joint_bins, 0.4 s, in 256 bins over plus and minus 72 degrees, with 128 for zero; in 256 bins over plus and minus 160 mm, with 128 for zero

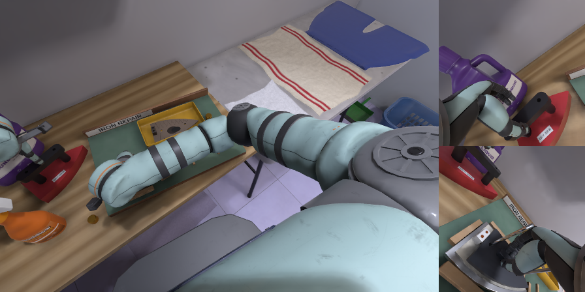R joints 58 12 -78 95 57 -123 134, 412 40 59, 4 -13 -99, 100 -8 5, 8, tips 13 27 104, 18 47 105, 4 49 105. L joints 54 53 -58 99 63 -99 116, 544 253 124, 0 0 -100, -88 -48 0, 49, tips 12 -9 105, 18 -70 106, 3 -70 105. Torso joints 307. Base. Camera 89 -33 620, 43 -27 -86, -49 -87 3

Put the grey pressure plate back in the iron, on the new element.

128 128 127 127 127 129 128 0 128 128 128 128 128 128 128 128 128 128 128 128 128 128 128 128 154 128 128 128 128 128 128 128 128 128 128 128 128 128
